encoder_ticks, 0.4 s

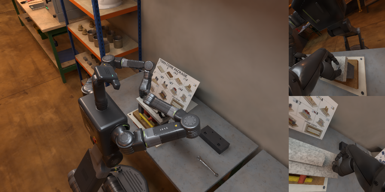R joints 105 28 -97 130 65 -98 114, 375 -74 1057, 0 -1 -100, 97 -24 0, 9, tips 13 30 124, 15 62 125, 7 45 63, -10 43 56, -22 42 51. L joints 90 45 -84 98 128 -95 -88, 365 164 1058, 0 0 -100, 81 59 0, 8, tips 14 -31 124, 16 -63 125, 7 -45 63, -10 -42 56, -22 -42 51. Torso joints 342. Base. Camera -286 -828 2185, 40 60 -69, 83 -56 0
3238,2370,943,3529,2792,934,3348,9,13,30,124,15,62,125,7,45,63,-10,43,56,-22,42,51,3077,2559,1090,3160,3501,965,1052,8,14,-31,124,16,-63,125,7,-45,63,-10,-42,56,-22,-42,51,342,0,0,2048

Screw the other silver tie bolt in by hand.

3223,2533,944,3565,2755,1229,2888,8,16,30,123,15,61,125,7,45,64,-10,43,55,-21,42,51,3083,2697,1080,3293,3441,1214,1394,8,14,-31,124,15,-64,125,7,-45,62,-10,-43,56,-22,-42,51,342,0,0,2048
